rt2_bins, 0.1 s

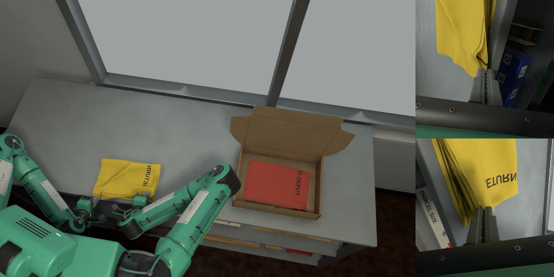R 419 -94 44, 77 2 -64, 64 0 77, 2. L 374 119 21, 75 0 -66, -66 -1 -75, 2. Base. Camera 9 -415 1457, 45 7 -89, 16 -99 0

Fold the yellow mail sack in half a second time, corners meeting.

0 128 128 128 128 128 128 246 129 130 128 128 123 128 255 128 128 128
